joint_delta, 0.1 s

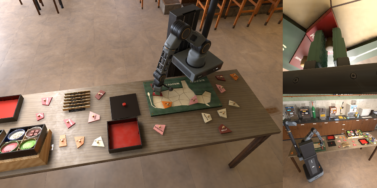R joints 85 43 119 0 18 -127, 91 -373 23, 0 0 -100, 67 -74 0, 13. Torso joints 564. Base. Camera 843 -962 1148, -55 32 -77, 51 86 0

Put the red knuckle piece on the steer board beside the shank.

R502504498500498498487 B500500500
